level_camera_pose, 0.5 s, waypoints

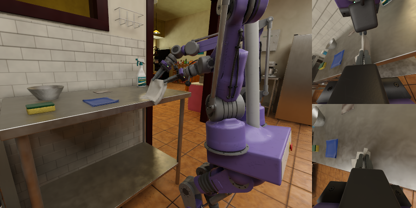R -10 91 1032, -63 77 -1, 62 51 60, 7. L 66 95 951, -79 40 46, 61 51 61, 3. Camera 1102, 0 25 97, 100 -2 0
R497523508437577499562551560007 L516524488421540546561551561003

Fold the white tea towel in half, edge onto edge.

R510540520426566489553568551006 L529541500415534541552568552000
